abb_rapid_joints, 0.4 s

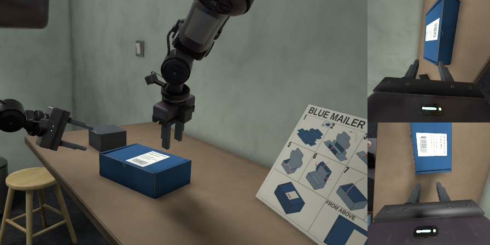R joints 47 64 -78 114 -50 -24 31, 410 -190 171, 23 25 -94, 97 3 25, 40. L joints -7 36 -84 105 66 -12 -65, 312 60 144, 89 -22 -40, -41 1 -91, 50. Torso joints 938. Base. Camera -241 -774 427, 74 63 -23, 65 -76 4
T_ROB_R: MoveAbsJ [47.0,64.0,-77.6,114.3,-49.9,-24.5,30.9], vmax, fine, tool0;
T_ROB_R: g_MoveTo 40.0;
T_ROB_L: MoveAbsJ [-7.4,36.0,-83.7,105.0,65.9,-12.1,-65.3], vmax, fine, tool0;
T_ROB_L: g_MoveTo 50.5;
Set_torso [937.8];
Set_base [0.0,0.0,0.0];

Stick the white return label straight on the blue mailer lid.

Stop;
